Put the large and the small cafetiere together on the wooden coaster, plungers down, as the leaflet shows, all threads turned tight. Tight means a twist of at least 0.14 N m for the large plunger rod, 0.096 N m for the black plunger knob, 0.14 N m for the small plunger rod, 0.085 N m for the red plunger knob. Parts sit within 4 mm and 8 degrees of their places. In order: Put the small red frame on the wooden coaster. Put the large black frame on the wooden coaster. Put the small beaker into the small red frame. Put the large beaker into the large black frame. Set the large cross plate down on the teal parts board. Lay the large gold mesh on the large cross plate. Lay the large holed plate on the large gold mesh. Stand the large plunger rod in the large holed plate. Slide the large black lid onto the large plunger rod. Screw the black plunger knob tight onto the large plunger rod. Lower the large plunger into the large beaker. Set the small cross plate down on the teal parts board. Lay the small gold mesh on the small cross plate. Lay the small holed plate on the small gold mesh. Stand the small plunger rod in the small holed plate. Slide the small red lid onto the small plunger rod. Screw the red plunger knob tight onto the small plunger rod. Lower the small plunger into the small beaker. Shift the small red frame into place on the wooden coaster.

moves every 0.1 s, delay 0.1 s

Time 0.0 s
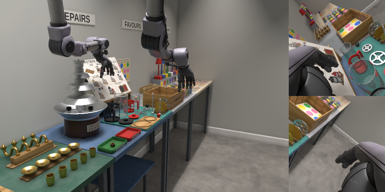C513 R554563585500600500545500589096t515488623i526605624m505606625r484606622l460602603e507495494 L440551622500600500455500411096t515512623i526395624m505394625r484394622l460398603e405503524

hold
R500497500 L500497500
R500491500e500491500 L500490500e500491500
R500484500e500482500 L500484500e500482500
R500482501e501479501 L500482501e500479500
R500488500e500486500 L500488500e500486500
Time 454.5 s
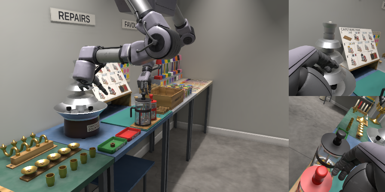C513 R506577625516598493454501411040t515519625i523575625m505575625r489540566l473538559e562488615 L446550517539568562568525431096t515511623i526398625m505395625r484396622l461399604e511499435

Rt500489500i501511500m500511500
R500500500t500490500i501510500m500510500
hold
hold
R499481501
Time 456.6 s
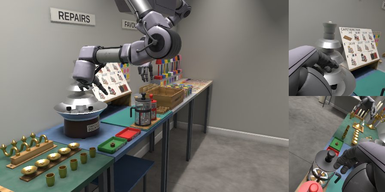C513 R506556625516598492454500411070t515504625i524589625m505590625r489540566l473538559e558448641 L446550517539568562568525431096t515511623i526398625m505395625r484396622l461399604e511499435

done
